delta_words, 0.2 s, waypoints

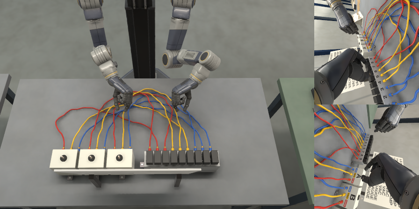R -150 1024 532, -16 65 -74, 97 -3 -24, 8, tips 15 30 124, 15 63 125, 6 43 74, -10 40 66, -21 39 60. L 105 1025 531, 1 71 -70, 100 4 6, 8, tips 15 -30 124, 15 -63 125, 7 -44 75, -10 -40 66, -21 -39 60. Base. Camera 1202, 0 88 47, 100 0 0

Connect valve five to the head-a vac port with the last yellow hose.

done
